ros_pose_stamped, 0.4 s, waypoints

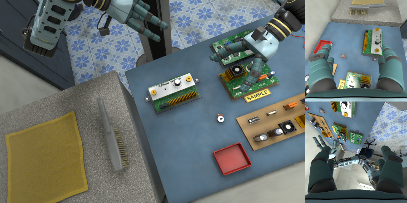R 343 -27 275, 4 69 -72, -93 -24 -27, 112, tips 19 -66 131, 19 66 131, -19 66 131, -19 -66 131. L 515 172 176, 29 -74 -60, -95 -32 -7, 112, tips 19 66 131, 19 -66 131, -19 -66 131, -19 66 131. Base. Camera 731 -40 660, -35 -7 -93, 19 97 -14
right_pose: {position: {x: 0.3425, y: -0.0268, z: 0.2748}, orientation: {x: -0.761, y: 0.531, z: 0.195, w: 0.316}}
right_gripper: {position: 0.1117}
right_thumb: {thumb_x: 0.0186, thumb_y: -0.0659, thumb_z: 0.1312}
right_index: {index_x: 0.0186, index_y: 0.0657, index_z: 0.1312}
right_middle: {middle_x: -0.0186, middle_y: 0.0658, middle_z: 0.1312}
right_ring: {ring_x: -0.0186, ring_y: -0.0657, ring_z: 0.1312}
left_pose: {position: {x: 0.5154, y: 0.1715, z: 0.1763}, orientation: {x: 0.718, y: -0.535, z: 0.379, w: 0.234}}
left_gripper: {position: 0.1117}
left_thumb: {thumb_x: 0.0186, thumb_y: 0.0661, thumb_z: 0.1310}
left_index: {index_x: 0.0186, index_y: -0.0662, index_z: 0.1310}
left_middle: {middle_x: -0.0186, middle_y: -0.0662, middle_z: 0.1310}
left_ring: {ring_x: -0.0186, ring_y: 0.0661, ring_z: 0.1310}
base: {forward: 0.0000, left: 0.0000, turn_left: 0.000}

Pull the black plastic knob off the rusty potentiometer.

right_pose: {position: {x: 0.3627, y: 0.0120, z: 0.2467}, orientation: {x: -0.561, y: 0.778, z: 0.161, w: 0.234}}
right_middle: {middle_x: -0.0186, middle_y: 0.0657, middle_z: 0.1312}
left_pose: {position: {x: 0.5152, y: 0.1715, z: 0.1764}, orientation: {x: 0.717, y: -0.536, z: 0.380, w: 0.233}}
base: {forward: -0.0001, left: -0.0001, turn_left: 0.000}
